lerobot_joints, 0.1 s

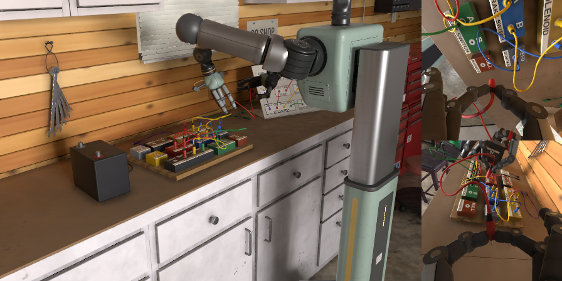R joints 64 65 -72 112 -38 22 125, 525 -108 202, 16 85 -50, 93 4 37, 5, tips 0 -13 128, 23 78 145, 0 10 130, -23 89 140. L joints 110 35 -111 100 -63 29 -41, 524 104 203, -12 -32 -94, 94 -34 0, 5, tips 0 13 144, 23 -84 143, 0 -10 146, -23 -79 145. Torso joints 834. Base. Camera -686 1364 658, 67 -66 -33, -71 -71 -2
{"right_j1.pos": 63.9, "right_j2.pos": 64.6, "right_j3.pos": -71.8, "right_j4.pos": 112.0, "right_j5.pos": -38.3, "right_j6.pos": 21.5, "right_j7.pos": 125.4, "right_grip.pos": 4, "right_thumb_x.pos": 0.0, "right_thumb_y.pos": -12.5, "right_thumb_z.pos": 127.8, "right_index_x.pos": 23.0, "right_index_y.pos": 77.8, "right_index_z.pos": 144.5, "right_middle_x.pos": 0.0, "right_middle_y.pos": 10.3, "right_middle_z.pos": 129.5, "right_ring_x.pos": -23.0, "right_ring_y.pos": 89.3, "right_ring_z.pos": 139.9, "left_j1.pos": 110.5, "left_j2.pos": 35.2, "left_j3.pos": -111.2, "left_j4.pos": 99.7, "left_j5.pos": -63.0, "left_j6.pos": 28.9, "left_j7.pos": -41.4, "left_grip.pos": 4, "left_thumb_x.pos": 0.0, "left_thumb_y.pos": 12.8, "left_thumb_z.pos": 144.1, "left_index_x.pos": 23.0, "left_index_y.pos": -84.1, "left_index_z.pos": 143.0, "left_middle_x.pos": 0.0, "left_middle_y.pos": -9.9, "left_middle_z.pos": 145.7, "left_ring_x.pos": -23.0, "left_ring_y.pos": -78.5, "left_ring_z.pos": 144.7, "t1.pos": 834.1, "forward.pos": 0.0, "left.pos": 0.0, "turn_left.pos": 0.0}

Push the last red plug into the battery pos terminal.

{"right_j1.pos": 63.3, "right_j2.pos": 62.8, "right_j3.pos": -71.3, "right_j4.pos": 110.3, "right_j5.pos": -36.5, "right_j6.pos": 20.6, "right_j7.pos": 125.3, "right_grip.pos": 0, "right_thumb_x.pos": 0.0, "right_thumb_y.pos": -5.0, "right_thumb_z.pos": 123.7, "right_index_x.pos": 23.0, "right_index_y.pos": 77.5, "right_index_z.pos": 144.6, "right_middle_x.pos": 0.0, "right_middle_y.pos": -2.7, "right_middle_z.pos": 120.6, "right_ring_x.pos": -23.0, "right_ring_y.pos": 89.9, "right_ring_z.pos": 139.6, "left_j1.pos": 111.2, "left_j2.pos": 33.3, "left_j3.pos": -113.2, "left_j4.pos": 95.2, "left_j5.pos": -64.5, "left_j6.pos": 29.8, "left_j7.pos": -45.7, "left_grip.pos": 0, "left_thumb_x.pos": 0.0, "left_thumb_y.pos": -9.3, "left_thumb_z.pos": 133.1, "left_index_x.pos": 23.0, "left_index_y.pos": -89.4, "left_index_z.pos": 139.5, "left_middle_x.pos": 0.0, "left_middle_y.pos": 25.0, "left_middle_z.pos": 122.7, "left_ring_x.pos": -23.0, "left_ring_y.pos": -79.3, "left_ring_z.pos": 144.8, "t1.pos": 834.0, "forward.pos": 0.0, "left.pos": -0.1, "turn_left.pos": 0.0}
